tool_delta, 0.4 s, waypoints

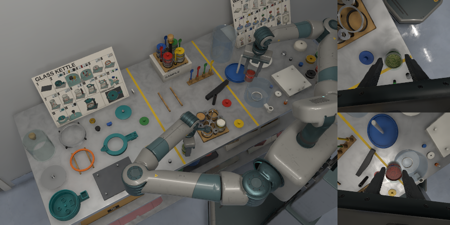R 420 1321 1032, -1 100 0, 94 0 -34, 49. L 85 1454 671, 0 100 0, 11 0 -99, 66. Base. Camera 2291, 0 86 51, 100 0 0

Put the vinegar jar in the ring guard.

R500500499500500500491 L500500494500500501474 B500500500
